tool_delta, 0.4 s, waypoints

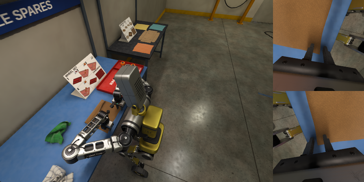R -157 987 679, 0 100 0, -93 0 36, 31. L -238 988 475, 0 100 0, 93 0 -36, 31. Base. Camera 1005, 0 74 68, 100 0 0

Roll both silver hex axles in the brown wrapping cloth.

R500500504500500500500 L500500504500500500500
